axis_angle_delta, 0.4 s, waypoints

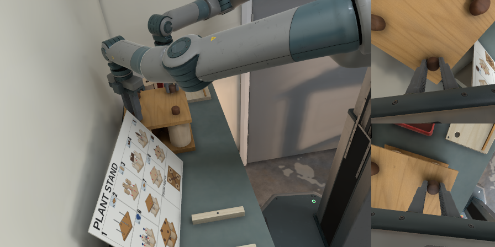R 571 -292 179, -1 0 -100, -96 -28 1, 28. L 698 -125 179, 0 0 -100, -80 60 0, 29. Base. Camera 434 669 768, 8 -77 -63, -99 -1 -12

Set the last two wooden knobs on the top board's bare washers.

right position: -0.1 0.1 -0.1; rotation: 0.00 -0.01 1.00 47.2; gripper: 4.3
left position: -0.1 0.0 0.0; rotation: 0.00 0.00 1.00 46.7; gripper: 4.4
base: 0.0 0.0 0.0
